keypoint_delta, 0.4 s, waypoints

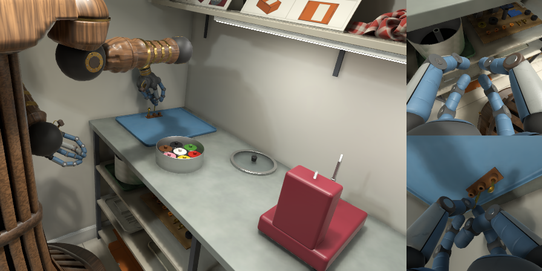R -204 583 1627, 27 94 22, -63 0 77, 0, tips 0 -11 179, -26 0 121, 0 8 177, -40 0 179. L -473 732 1218, 84 49 23, 52 -60 -61, 29, tips 0 25 178, 24 0 178, 0 -24 178, -24 0 178. Base. Camera 1495, 5 42 91, 99 -12 0

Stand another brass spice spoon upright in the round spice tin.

R517456457495500508484500509t500511493i500500500m499487492r501500501 L500500500502497497498503503i500500500m500500500r500500500 B500500500
